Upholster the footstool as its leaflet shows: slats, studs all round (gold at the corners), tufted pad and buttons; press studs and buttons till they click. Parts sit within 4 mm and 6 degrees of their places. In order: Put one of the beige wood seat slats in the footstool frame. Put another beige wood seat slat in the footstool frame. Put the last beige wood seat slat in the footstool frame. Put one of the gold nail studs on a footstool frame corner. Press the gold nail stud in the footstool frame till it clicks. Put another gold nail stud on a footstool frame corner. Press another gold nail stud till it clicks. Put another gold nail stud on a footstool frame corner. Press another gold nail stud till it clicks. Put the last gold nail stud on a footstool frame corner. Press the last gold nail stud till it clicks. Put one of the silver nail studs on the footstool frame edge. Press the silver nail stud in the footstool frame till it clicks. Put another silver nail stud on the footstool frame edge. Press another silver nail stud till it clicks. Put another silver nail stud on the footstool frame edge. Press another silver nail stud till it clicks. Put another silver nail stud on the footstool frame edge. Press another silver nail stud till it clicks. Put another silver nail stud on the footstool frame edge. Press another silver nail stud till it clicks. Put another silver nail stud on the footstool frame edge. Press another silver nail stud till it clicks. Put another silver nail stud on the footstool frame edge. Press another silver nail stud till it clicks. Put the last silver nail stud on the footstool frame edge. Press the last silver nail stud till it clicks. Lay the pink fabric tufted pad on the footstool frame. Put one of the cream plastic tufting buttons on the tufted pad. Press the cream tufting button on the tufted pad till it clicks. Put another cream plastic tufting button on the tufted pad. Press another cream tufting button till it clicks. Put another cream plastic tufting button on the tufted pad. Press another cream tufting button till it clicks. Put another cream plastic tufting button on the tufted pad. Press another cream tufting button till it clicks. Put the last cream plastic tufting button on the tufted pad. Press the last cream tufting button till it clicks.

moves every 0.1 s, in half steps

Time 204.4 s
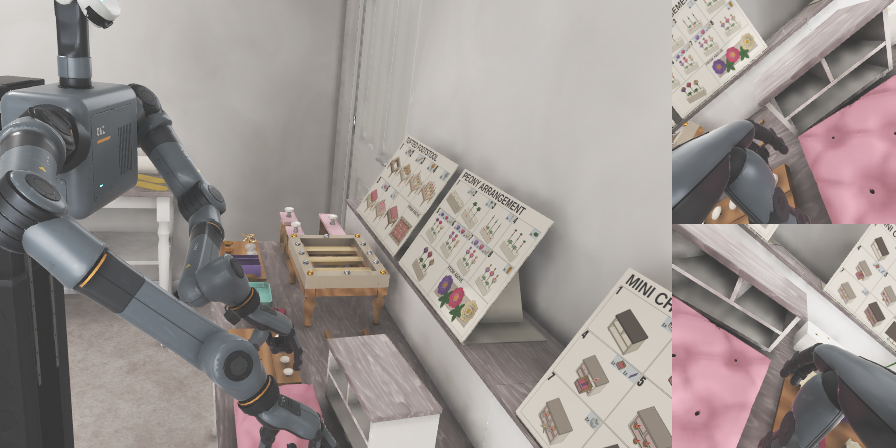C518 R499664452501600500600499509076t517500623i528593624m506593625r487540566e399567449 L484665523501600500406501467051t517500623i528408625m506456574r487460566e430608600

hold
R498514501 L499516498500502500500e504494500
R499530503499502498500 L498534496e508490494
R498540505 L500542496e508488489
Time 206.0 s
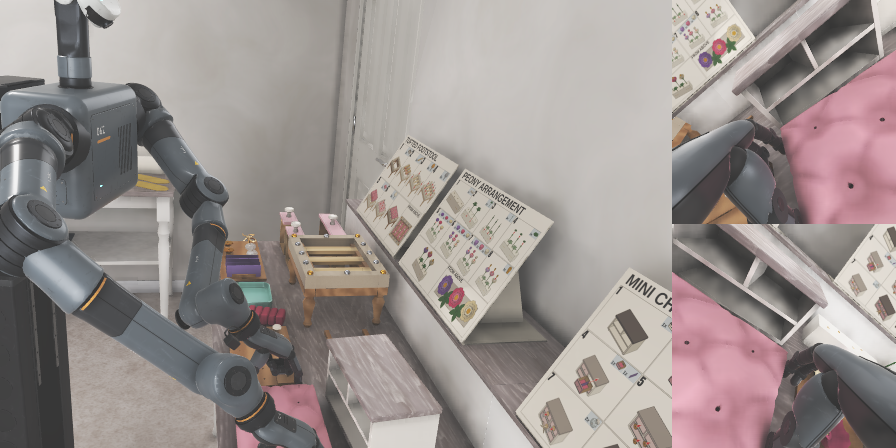C518 R498674455502600499600498508076t515500624i528593624m506593625r487540566e399576450 L485675520502600501405502467051t515500623i528408625m506456574r487460566e432602594

Ri500500501 Lt505500501i500500499
R501498511t505500500 L499496494
R501484511t504499500m500499500 L499482494t503496500i500504500e513488502
R501466511t502507501i500495500m500496500r500500499 L499464494t502488501i499510501m500500497r500500497e527476508
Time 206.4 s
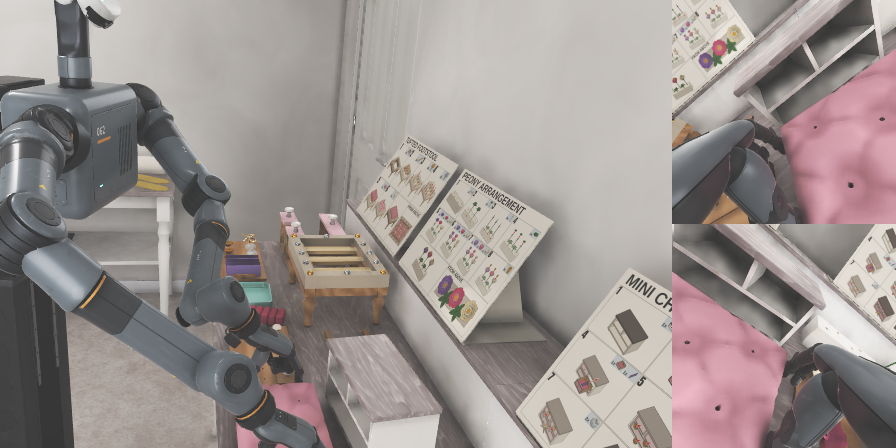C518 R498672454502600499600498508076t515501624i528593625m506593625r487540566e398575450 L485673520501600501405501468049t515499624i528409625m506456574r487460566e433601595

R499452512t502516501i499490500m500491499r500500497 L499448494e532468510
R498446513t502522500i499488500m500489499 L497442495t502494501i499507501m500500497r500500497e532464510
R499442512t503516499i500493500m500494499r500500497 L496440493t502501500i500501500m500500497r500500497e532458510
R501442511t502503499i500499500m500501500r500500497 L497442495t501503500i500498500m500500497r500500497e532456508
